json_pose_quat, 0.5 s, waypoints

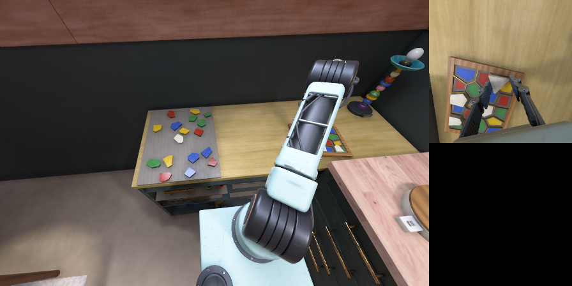R 523 -421 893, 0 0 -100, 93 36 0, 48. Base. Head -6 54. Camera -8 128 1540, 58 -6 -81, -10 -100 0
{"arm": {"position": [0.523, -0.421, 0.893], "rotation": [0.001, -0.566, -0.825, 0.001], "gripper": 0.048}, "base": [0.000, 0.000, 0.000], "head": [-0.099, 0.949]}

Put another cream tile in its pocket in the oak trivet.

{"arm": {"position": [0.524, -0.426, 0.885], "rotation": [0.001, -0.571, -0.821, 0.000], "gripper": 0.040}, "head": [-0.101, 0.946]}
